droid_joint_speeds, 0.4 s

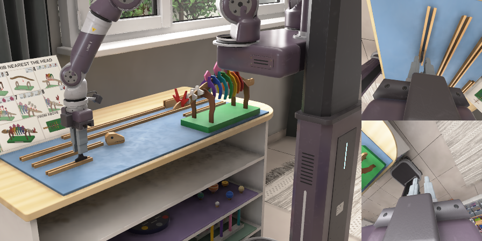R joints 71 -10 52 109 0 29 -43, 145 -439 1009, 0 0 -100, -47 -88 0, 16. L joints 46 61 32 57 -1 30 44, 377 523 793, 0 0 -100, 100 0 0, 16. Torso joints 779. Base. Camera -696 1192 1280, 66 -68 -31, -72 -69 -2

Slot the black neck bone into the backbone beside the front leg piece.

[0.00, 0.00, 0.00, 0.00, 0.00, 0.00, 0.00, 0.82, 0.00, 0.08, -0.01, -0.06, 0.00, -0.01, 0.00, 0.83, 0.000, 0.000, 0.000, 0.000]
